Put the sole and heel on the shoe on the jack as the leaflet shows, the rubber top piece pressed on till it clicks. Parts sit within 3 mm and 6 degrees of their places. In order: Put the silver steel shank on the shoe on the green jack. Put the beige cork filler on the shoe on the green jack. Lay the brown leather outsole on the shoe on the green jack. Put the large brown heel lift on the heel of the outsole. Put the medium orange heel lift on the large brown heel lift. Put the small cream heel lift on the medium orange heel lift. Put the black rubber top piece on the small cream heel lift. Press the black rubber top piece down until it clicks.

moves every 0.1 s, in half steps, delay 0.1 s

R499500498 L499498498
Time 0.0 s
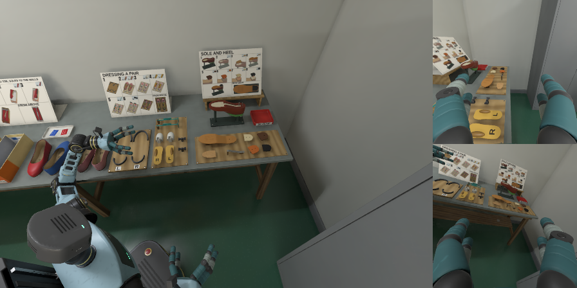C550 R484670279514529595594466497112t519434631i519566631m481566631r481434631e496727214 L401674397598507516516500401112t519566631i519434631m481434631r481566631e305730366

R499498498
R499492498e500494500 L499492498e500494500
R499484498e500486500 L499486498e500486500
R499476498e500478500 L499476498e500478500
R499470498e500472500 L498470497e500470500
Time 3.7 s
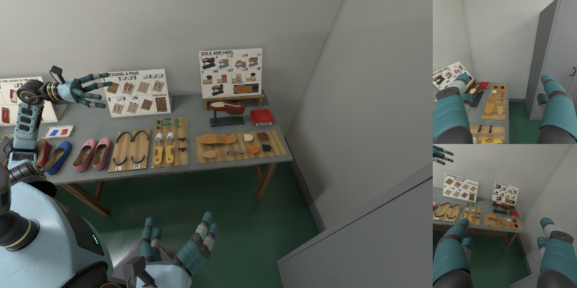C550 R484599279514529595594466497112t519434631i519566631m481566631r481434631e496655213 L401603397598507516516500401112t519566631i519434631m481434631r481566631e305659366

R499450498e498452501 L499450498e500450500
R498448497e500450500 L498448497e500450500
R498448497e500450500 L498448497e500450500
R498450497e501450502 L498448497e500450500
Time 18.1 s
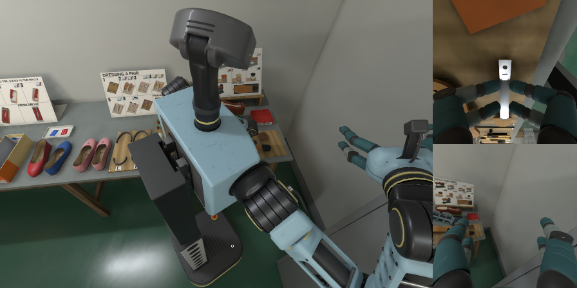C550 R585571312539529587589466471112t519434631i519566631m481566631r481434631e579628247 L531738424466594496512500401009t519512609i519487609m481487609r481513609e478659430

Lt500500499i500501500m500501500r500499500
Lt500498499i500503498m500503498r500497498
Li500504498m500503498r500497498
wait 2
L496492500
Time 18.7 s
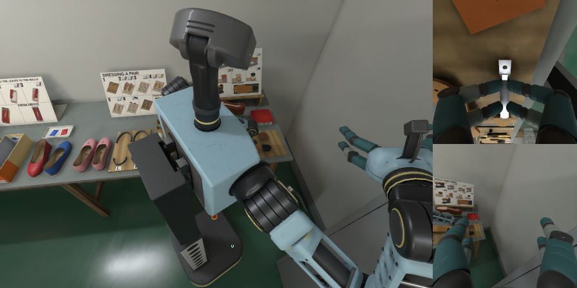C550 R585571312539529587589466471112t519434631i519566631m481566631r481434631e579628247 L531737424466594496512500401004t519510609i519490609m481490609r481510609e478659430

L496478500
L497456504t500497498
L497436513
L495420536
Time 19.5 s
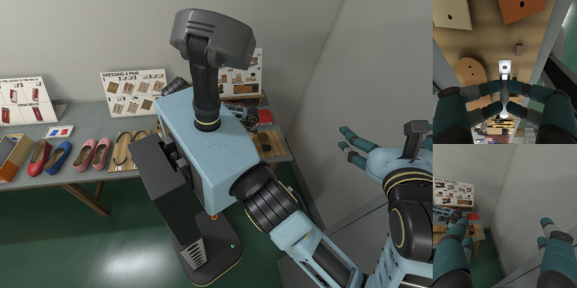C550 R585571312539529587589466471112t519434631i519566631m481566631r481434631e579628247 L530719433467594496511500401003t519510609i519490609m481490609r481510609e473653438

L492414602e489440550
L490416603501500497500
L489420605
L489428610
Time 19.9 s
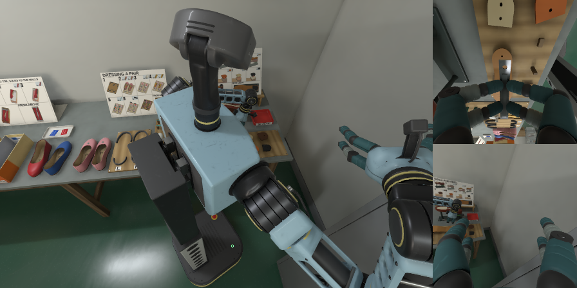C550 R585571312539529587589466471112t519434631i519566631m481566631r481434631e579628247 L529705451469595496511500401003t519510609i519490609m481490609r481510609e470644446

L489440614501498497500
L488456620
L489470623
L489484619
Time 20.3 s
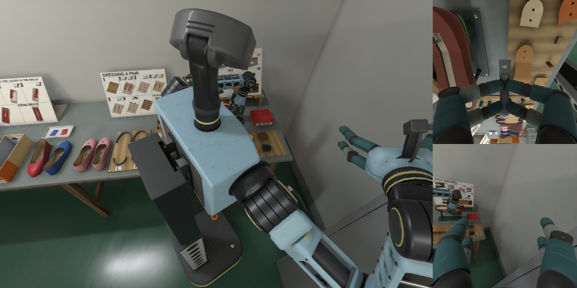C550 R585571312539529587589466471112t519434631i519566631m481566631r481434631e579628247 L527694471470595496512500401003t519510609i519490609m481490609r481510609e470636451

L490494607
L491510582
L493520559
L495524531
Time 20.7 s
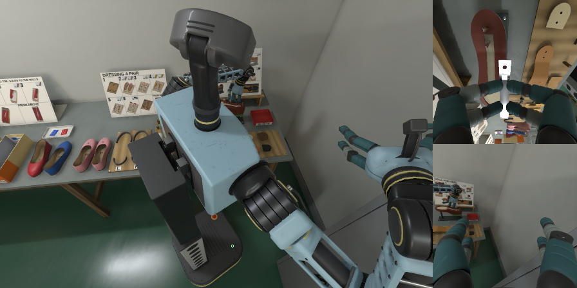C550 R585571312540529587589466471112t519434631i519566631m481566631r481434631e579628247 L525692490470595495513499401003t519510609i519490609m481490609r481510609e477632452

L497522513
L499514503
hold
L499502498
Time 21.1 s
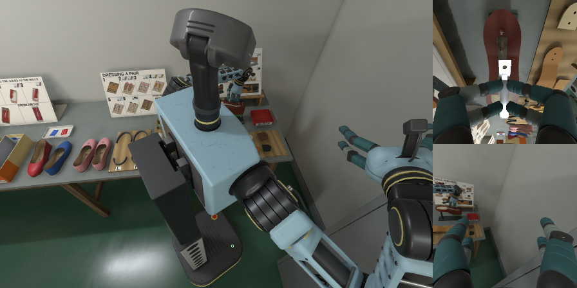C550 R585571312539529587589466471112t519434631i519566631m481566631r481434631e579628247 L525696494470595496512500401003t519510609i519490609m481490609r481510609e480633452

hold
hold
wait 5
L498498496
hold
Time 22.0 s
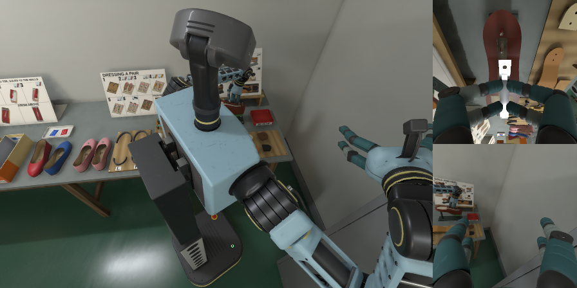C550 R585571312539529587589466471112t519434631i519566631m481566631r481434631e579628247 L525697494470595496512500401003t519510609i519490609m481490609r481510609e480633452

hold
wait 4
L500500500
L504502503
L506506504
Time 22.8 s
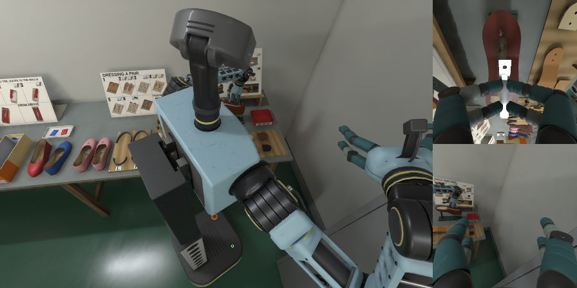C550 R585571312539529587589466471112t519434631i519566631m481566631r481434631e579628247 L525697494470595496512500401003t519510609i519490609m481490609r481510609e480633452

L506506504499502498500
L506508504
L506508504
L506508504
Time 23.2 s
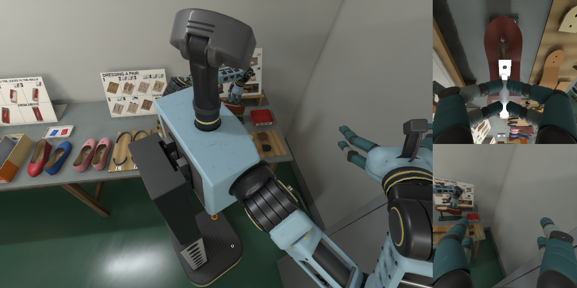C550 R585571312539529587589466471112t519434631i519566631m481566631r481434631e579628247 L527698495471595496512499401003t519510609i519490609m481490609r481510609e482633451

L505508502r500498499
L503508501
L500510500
L497510499
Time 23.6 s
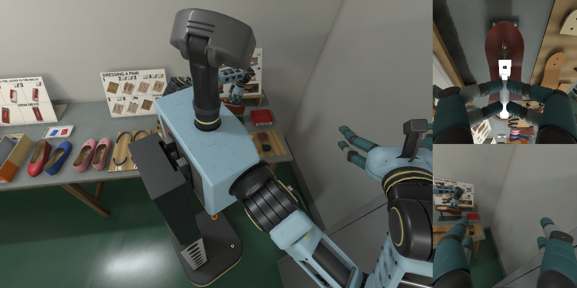C550 R585571312539529587589466471112t519434631i519566631m481566631r481434631e579628247 L528700496471596496511499401003t519510609i519490609m481490609r481510609e485633451

L497510499
L497512499
L499512498
L499512498
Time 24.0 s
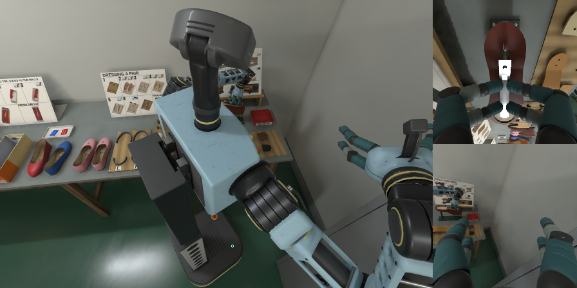C550 R585571312539529587589466471112t519434631i519566631m481566631r481434631e579628247 L528702496471596496511499401003t519510609i519490609m481490609r481510609e486633450

L499512498
L497512499
L497512499
L497512499
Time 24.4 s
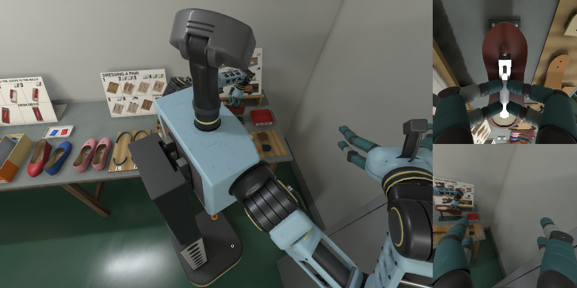C550 R585571312539529587589466471112t519434631i519566631m481566631r481434631e579628247 L528704496471596496511499401003t519510609i519490609m481490609r481510609e487634450

L499512498
L498510496
hold
hold
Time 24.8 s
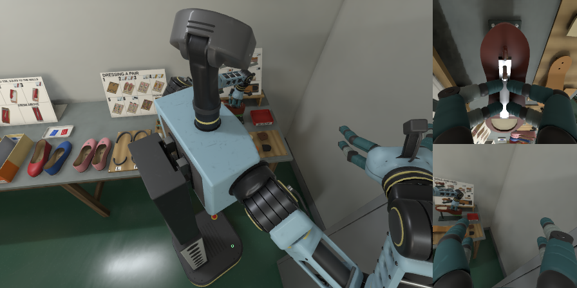C550 R585571312539529587589466471112t519434631i519566631m481566631r481434631e579628247 L528707496471596496511499401003t519510609i519490609m481490609r481510609e488634449

L497500499
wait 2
Lt500498498i500502498m500502499r500499500
Lt500499500i500501500m500501500
Lt500501500i500499500m500499500r500501500
Lt500502500i500498500m500498500r500502500
hold
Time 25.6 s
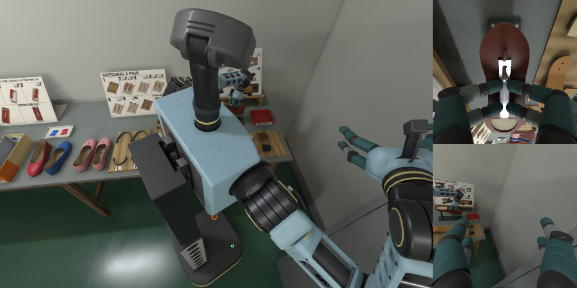C550 R585571312539529587589466471112t519434631i519566631m481566631r481434631e579628247 L528707496471595496511500401004t519510609i519490609m481490609r481510609e488634449

hold
hold
Lm500498501r500502501
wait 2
Lm500498501
Le505512491
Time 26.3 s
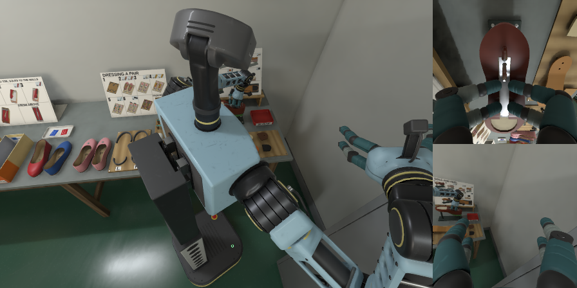C550 R585571312539529587589466471112t519434631i519566631m481566631r481434631e579628247 L528707496471595496511500401007t519512609i519488609m481488609r481512609e488634449

Le506520486
Le510522484
Le512522483
hold
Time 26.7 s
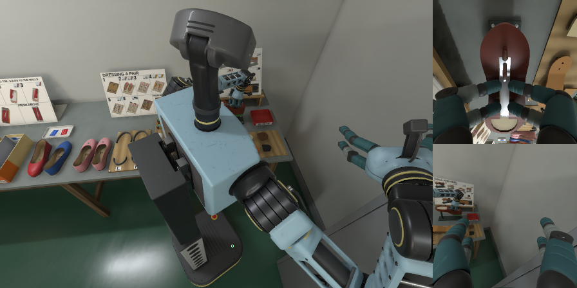C550 R585571312539529587589466471112t519434631i519566631m481566631r481434631e579628247 L528707496471596496511500401007t519512609i519488609m481487609r481512609e489637447

Lm500499501
hold
hold
L497488499t500503500i500497500m500497501r500502500
L497474499t500514501i500486501m500484502r500515501
